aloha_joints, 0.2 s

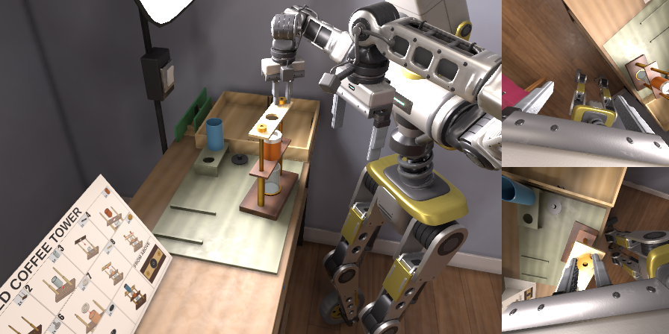R joints 119 85 -95 140 -69 103 156, 255 -290 1108, -1 0 -100, -99 13 1, 25. L joints 139 41 -99 112 133 -98 72, 312 138 1247, 0 0 -100, 0 -100 0, 110. Torso joints 471. Base. Camera 728 667 1664, -29 -74 -60, -93 37 -1
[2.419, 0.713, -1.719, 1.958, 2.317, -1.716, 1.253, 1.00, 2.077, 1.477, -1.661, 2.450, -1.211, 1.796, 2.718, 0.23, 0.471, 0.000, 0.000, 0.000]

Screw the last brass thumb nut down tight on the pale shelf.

[2.418, 0.713, -1.719, 1.958, 2.317, -1.716, 1.253, 1.00, 2.067, 1.470, -1.652, 2.449, -1.210, 1.801, 2.932, 0.00, 0.471, 0.000, 0.000, 0.000]
